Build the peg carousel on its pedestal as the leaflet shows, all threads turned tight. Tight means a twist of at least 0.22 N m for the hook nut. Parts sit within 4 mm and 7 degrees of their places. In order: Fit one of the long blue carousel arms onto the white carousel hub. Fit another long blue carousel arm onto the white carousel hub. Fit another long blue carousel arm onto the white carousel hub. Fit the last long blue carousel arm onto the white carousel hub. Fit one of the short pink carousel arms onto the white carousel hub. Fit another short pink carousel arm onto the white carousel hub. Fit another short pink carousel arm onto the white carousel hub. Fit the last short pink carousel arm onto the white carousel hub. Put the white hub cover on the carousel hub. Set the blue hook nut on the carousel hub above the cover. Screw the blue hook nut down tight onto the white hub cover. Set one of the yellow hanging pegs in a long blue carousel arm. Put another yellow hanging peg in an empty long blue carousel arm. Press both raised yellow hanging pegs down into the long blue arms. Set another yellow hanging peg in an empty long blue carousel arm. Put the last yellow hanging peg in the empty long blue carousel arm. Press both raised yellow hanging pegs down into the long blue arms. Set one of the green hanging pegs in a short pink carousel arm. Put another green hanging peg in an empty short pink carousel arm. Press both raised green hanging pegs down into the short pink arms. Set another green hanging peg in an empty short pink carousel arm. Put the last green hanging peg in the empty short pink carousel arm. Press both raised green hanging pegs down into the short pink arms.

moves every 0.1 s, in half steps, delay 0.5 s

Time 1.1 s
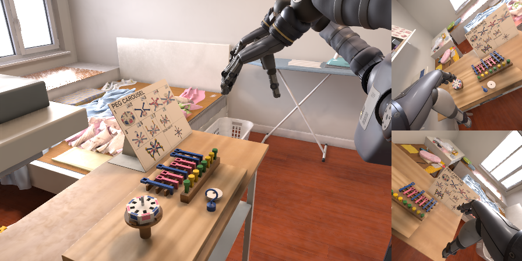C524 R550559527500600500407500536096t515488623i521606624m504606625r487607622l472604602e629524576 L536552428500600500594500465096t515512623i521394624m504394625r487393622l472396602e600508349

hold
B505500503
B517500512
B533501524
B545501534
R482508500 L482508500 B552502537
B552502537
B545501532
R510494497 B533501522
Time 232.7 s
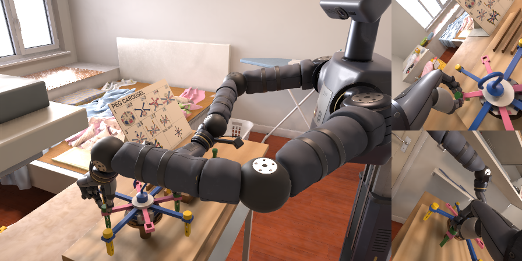C524 R490621425469588463445452432000t513548621i522551626m503553626r488548622l472550609e540579536 L445623411501600499564498423013t514469624i523441625m506439625r490457556l478458551e531576363

hold
R496508500 L500504498t500491497i500503499m500505498
R496502500 L500502498t500497500i500501500m500502500
R496502500t503499500i499496498m501497497r500504500l500504500 L498500500t500501500i500499500m500499500
R496500502t503500500 L498498500t500502500i500498500m500498500
R499484506t503504499i499495498m501496498 L500482500t500503500i500497500m500497500
R500464514500504498500t503505499i499494498m500495498 L500462502t500504500i500496500m500496500
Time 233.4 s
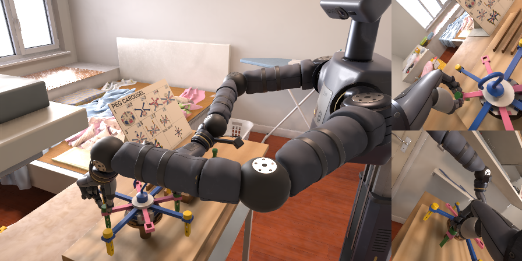C524 R490621425469588463445452432000t512547622i522551626m503552627r488547622l473549609e540579536 L445623411501600499564498423013t514469624i523441625m506439625r490457556l478458551e531575363

R505450540501510494500t504507498i499493498 L509440511500506500500t500506500i500492500m500494500r500502503l501502502
R509444569503518490500i499492497 L521426526500514500500i500493500r500503504l500501503
R512440597502524488500t503502499i499495498m501496498e519442574 L543426551502526500500t501502500r500502507l501502506e500472498
R513442617502528486500t502497501i500498499m501498499e531436585 L564440575502540500500i500498500l500501504e498476500
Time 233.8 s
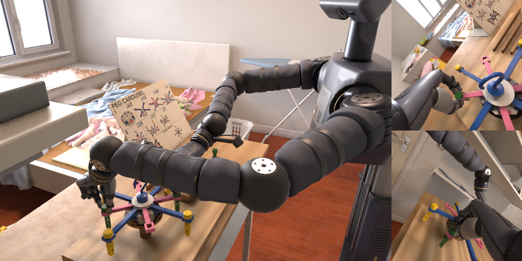C524 R490620425470588463444453432000t513546622i521551625m504552626r488550622l473552609e540577536 L445623411502600498564497423018t514471624i524439625m506437625r490457556l478458551e531575363

R514444625504532483500t502497500 L575462587500548500500r500501503l500500502
R514446627506532483500t502498500 L580480595502552500500r500500502l500500502
R512450628506532485500 L582496594502552500500r500500502
R512452629506534485500i500499500e557452571 L582508592502552500500m501499500r500500502
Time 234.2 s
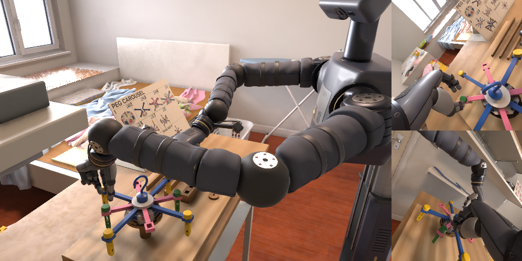C524 R491609436471590467435457437000t513546622i521550626m503552626r488551622l472553609e542567547 L448609414502600499558498419030t514477624i524432625m506431625r490459559l478460553e530570363

R514454629506536485500e563448567 L582514594502552498500l501500501
R514456631506536487500 L582520594500552498500r500500501l501500501e477512545
R513460633509534489500 L580524595502552500500e476514551
R513464633509536489500 L580530593502550500500e477520557
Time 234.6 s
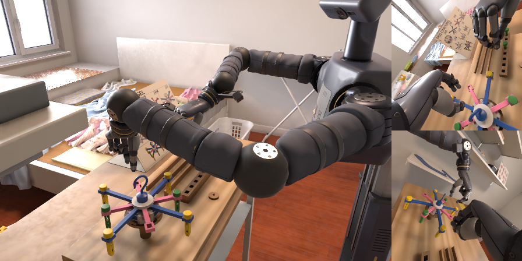C524 R493597464475594477418466454000t513544622i522550625m504551626r488551622l472553609e552556566 L464602434501600499525499403031t515476624i524431625m506430625r490460564l478460557e528569365

R513470633509536489500 L578536591500550500500e478524565
R512476631509536491500 L578540589502550500500e479520571
R510488614507532493500 L575548587502548500500
R509500588505524495500 L571554582500546500500
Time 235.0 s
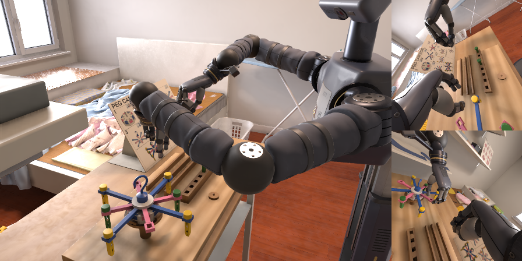C524 R496587493479597487406476477000t513544622i522551626m504551626r488551622l472553609e566547580 L482605455500600499485499401031t515476624i524431625m507430625r490460566l479461559e524572375

R505512556506516497500t501499500 L556554563500536500500
R502520530504508498500 L540550543502524500500
R499514510 L521540522502514500500
Rm500498499 L507528507
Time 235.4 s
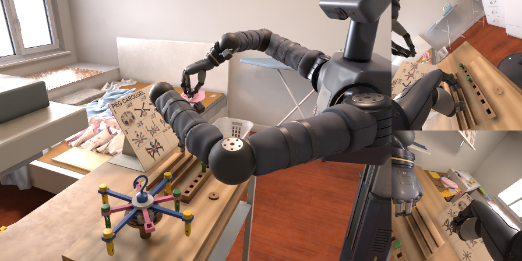C524 R499581522484599498401484501000t513544622i522551626m504551626r488551622l472553609e579545590 L499613476500600500449500414031t515476624i524431625m507429625r490460566l479461559e519577390

L502514502
L500504500
hold
hold
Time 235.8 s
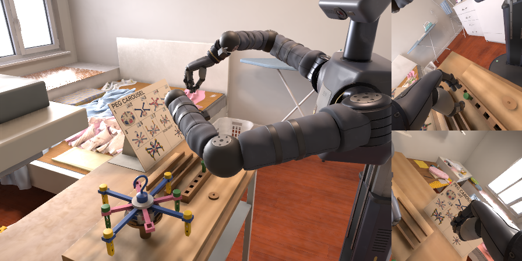C524 R500584533486599502402486511000t513543622i522550626m504551626r488551622l472553609e583547592 L510626489500600500429500430031t515476624i524430625m507429625r490460566l479461559e518584401

hold
L500514498
L500530498
R500500500500502500500 L500536500
L500532500e502508502
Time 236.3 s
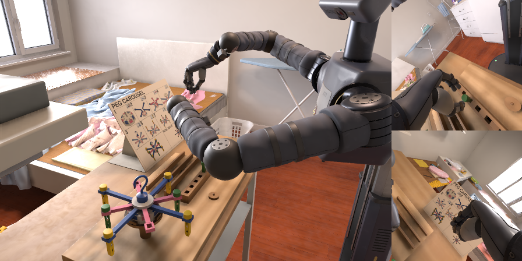C524 R500584533486599502402486511000t513543622i522550626m504551626r488551622l472553609e583547592 L510628489500600500428500430031t515476624i524430625m507429625r490460566l479461559e518585402

L500524500
L500512500
L500506500
hold
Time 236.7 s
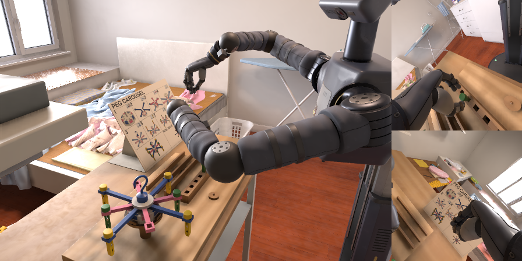C524 R500584533486599502402486511000t513543622i522550626m504551626r488551622l472553609e583547592 L510633489500600500429500430031t515476624i524430625m507429625r490460566l479461559e519587402

hold
hold
Lt500495500i500503501m500505500
hold
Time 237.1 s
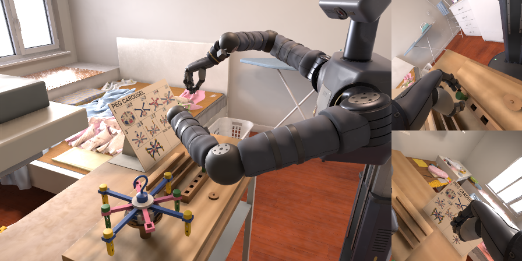C524 R500584533486599502402486512000t513543622i522550626m504551626r488551622l472553609e583547592 L510636489500600500429500430031t515476624i524430625m507429625r490460566l479461559e519588402

Lt500495500i500504500m500505500
Lt500495500i500506500m500505500
Lt500496500i500506500m500505500
Lt500496500i500506500m500505500
Lt500501500i500507500m499500500
Lt500496499i500502499m499502499
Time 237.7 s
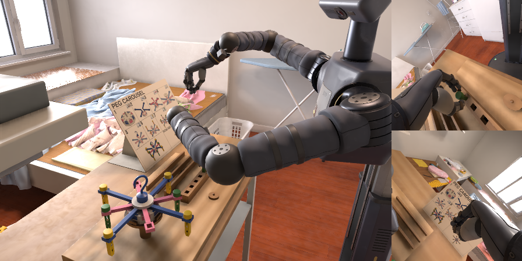C524 R500584533486599502402486512000t513543622i522550626m504551626r488551622l472553609e583547592 L510636489500600500429500430023t515472624i524433626m507434625r490460566l479461559e519588402

Lt501490497i499503498m500504498r500500498l500500499
Lt501487496m500505498r500500497l500500497
L502494500t501490497r500500497
R502500498 L502484500i499505499r500500497l501500497
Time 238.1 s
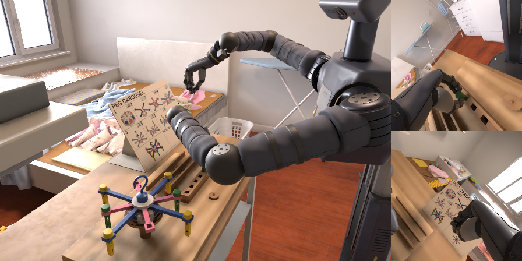C524 R500584533486599502402486512000t513543622i522550626m504551626r488551622l472553609e583547592 L510636489500600500429500430016t515470625i524439626m507438626r490460566l479461559e519588402

L500472500r500500497
L500460500r500500497l501499498
R500500500 L493444493500498500500t501490497i499506498m500505498r500500497l500500498
L479432480500492500500l500500498
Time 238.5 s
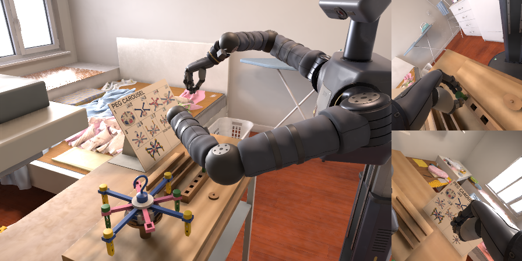C524 R500584533486599502402486512000t513543622i522550626m504551626r488551622l472553609e583547592 L510636489500600500429500430014t515468624i524439625m506438625r490460564l479461557e519588402

L461430463500482498500r500499497l500500498
L441434445500474498500l500499498e498460454
L429444434500470498500
L423452431498468498500
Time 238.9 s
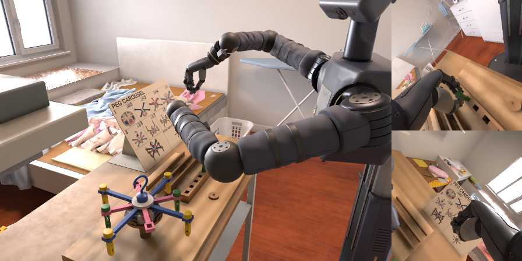C524 R500584533486599502402486512000t513543622i522550626m504551626r488551622l472553609e583547592 L510629489500600500429500430014t515468624i524439626m506438625r490460560l479460554e518584401

L423458429498468496500r499499499l500499499
L423460429500468498500
L420466427498466498500e508476467
L418472426498466498500r500498499e507472473
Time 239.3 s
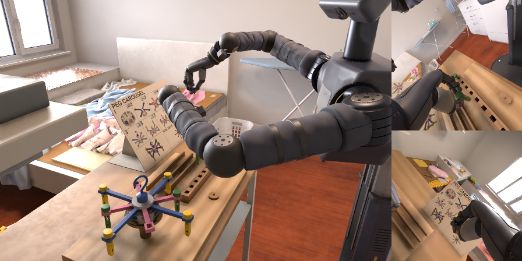C524 R500584533486599502402486512000t513543622i522550626m504551626r488551622l472553609e583547592 L500614479501600500440501420014t515468624i524440625m506439625r490459557l479460552e518576392

L418476424498466498500
L418482424498466498500
L427494433498470500500
L443512449498476500500t501489497m500506498
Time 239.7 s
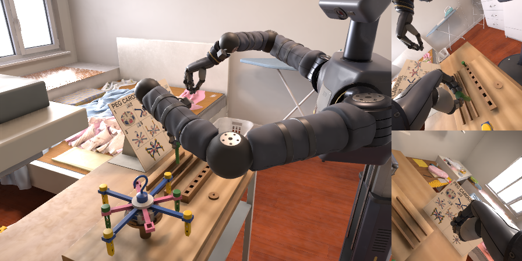C524 R500584533486599502402486512000t513543622i522550626m504551626r488551622l472553609e583547592 L483605463503600500462501408014t515468624i524440625m506439625r490459556l478458551e520572384

L464522470498484500500t501488497i499506498
L486524488
L498518498t501487496m499506497
hold
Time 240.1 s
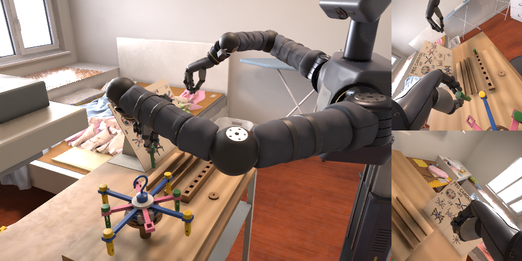C524 R500584533486599502402486512000t513543622i522550626m504551626r488551622l472553609e583547592 L465600446505600500487501401014t515468624i524440625m506439625r490457556l478458551e521568381

hold
hold
hold
hold
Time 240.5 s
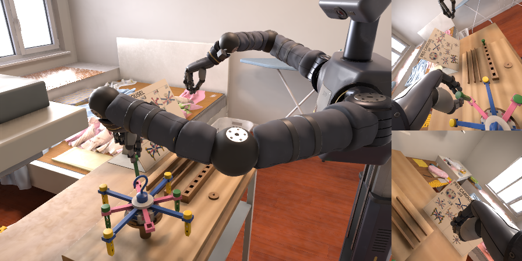C524 R500584533486599502402486512000t513543622i522550626m504551626r488551622l472553609e583547592 L459605440505600499497500400014t515468624i524440625m507439625r490457556l478458551e521569381

L500508500500502500500
L498516498500506502500
L496516500
L496512500
L502510500502500504500
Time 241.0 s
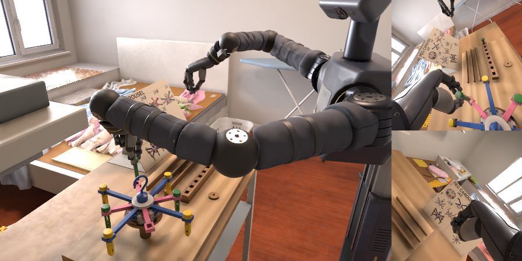C524 R500584533486599502402486512000t513543622i522550626m504551626r488551622l472553609e583547592 L459605440505600499497500400014t515468624i524440625m506439625r490457556l478458551e521569381

L508510497505500507500
L507508495503500508500
L505504495503500506500
hold
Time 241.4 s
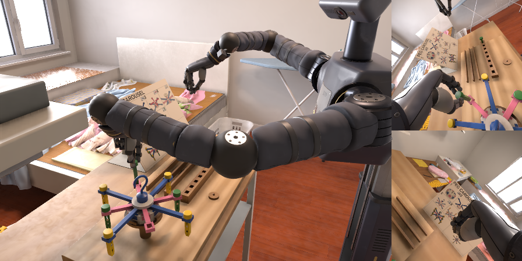C524 R500584533486599502402486512000t513543622i522550626m504551626r488551622l472553609e583547592 L458608441504600499494500400014t515468624i524440625m506439625r490457556l478458551e520571382

L500504500
hold
hold
hold
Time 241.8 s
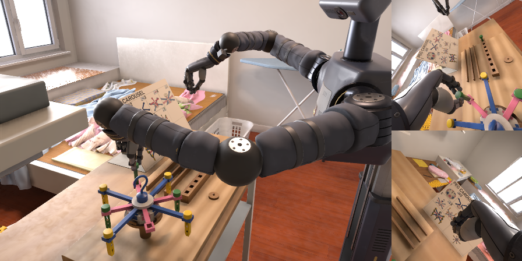C524 R500584533486599502402486512000t513543622i522550626m504551626r488551622l472553609e583547592 L459610440499600502494502400014t515468624i524440625m506439625r490457556l478458551e522573378

Lt501491498i499505499m500505499
Lt500497499i500502499m500502499
Lt500501500i500499500m500499500
Lt500502500i500498500m500498500
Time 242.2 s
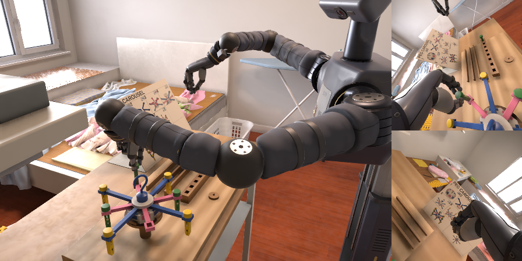C524 R500584533486599502402486512000t513543622i522550626m504551626r488551622l472553609e583547592 L459610440499600502494502400014t515468624i524440626m506439625r490457556l478458551e522573377

Lt500503500i500496500m500496500
Lt500504500i500495500m500496500
Lt500506500i500492500m500494500r500502504l500501504
Lt500504500i500494500r500501504l500501503
Lr500502507l501502505
Lt500501500m501498500l500500503
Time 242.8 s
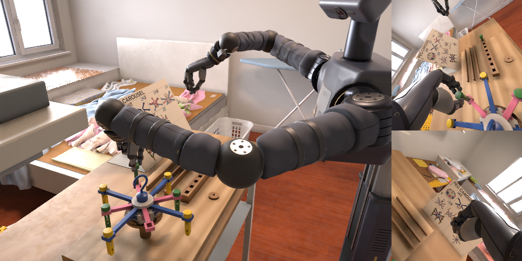C524 R500584533486599502402486512000t513543622i522550626m504551626r488551622l472553609e583547592 L459610440499600502494502400018t515470624i524438626m506437625r490457556l478458551e522573377

L500496500r500500503l500500503
L500480500r500500502l500500503e500484498
L504466503r500500502l500500502
L523464525500508500500
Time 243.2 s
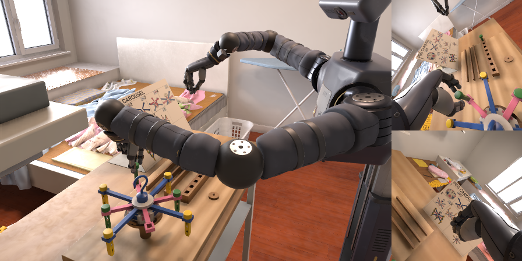C524 R500584533486599502402486512000t513543622i522550626m504551626r488551622l472553609e583547592 L459610440499600502494502400030t515476624i524430625m506431625r490458559l478459554e522573377

L547472551500516500500r500500502l501500501
L566488574498522500500
L577500587498526500500
L582508592500526500500l500501501e488504530
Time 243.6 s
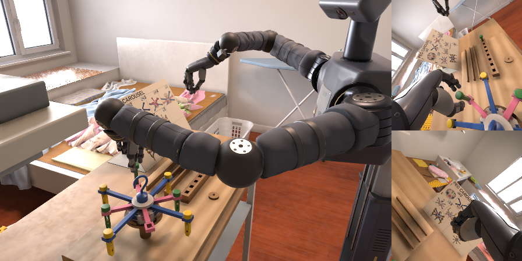C524 R500584533486599502402486512000t513543622i522550626m504551626r488551622l472553609e583547592 L459607440499600502494502400032t515476624i524430625m507430625r490459564l478460558e522571377

L582514592500526498500e488504536
L582518592500528498500e486510548
L580522593500528500500e487514554
L580524591500528500500e487512560
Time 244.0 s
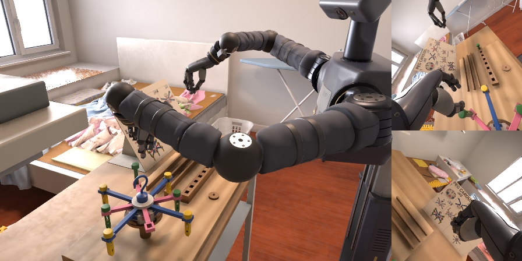C524 R500584533486599502402486512000t513543622i522550626m504551626r488551622l472553609e583547592 L472603455498600501478501402032t515476624i524430625m507430625r490459566l479460559e521571380

L580526591500526500500
L580530591500526500500
L580534589500526498500
L577540587500526498500
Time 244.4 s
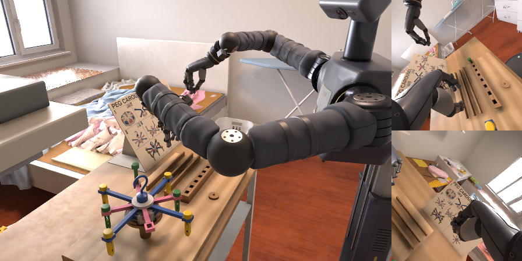C524 R500584533486599502402486512000t513543622i522550626m504551626r488551622l472553609e583547592 L490607476499600501458501409032t515476624i524430625m507429625r490459566l478461560e518573390

L573544582500524500500e506520578
L559548565500520500500e508518565
L542546545500514500500
L523538523502508500500
